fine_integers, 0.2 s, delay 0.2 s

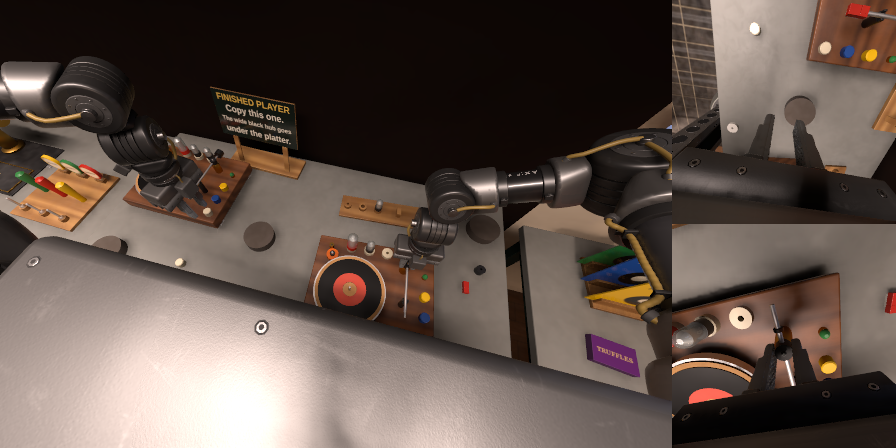R 392 -120 106, -3 0 -100, 6 -100 0, 21. L 346 430 252, 0 0 -100, 99 -11 0, 26. Base. Camera 114 17 753, 47 12 -87, 25 -97 0
39178,-11954,10580,31399,884,-481,2077,34567,42953,25230,-23437,-20891,-12,2601,0,0,0

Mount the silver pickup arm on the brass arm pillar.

39098,-11965,10463,31404,886,-486,3476,34578,42964,25221,-23435,-20889,-13,2601,0,0,1
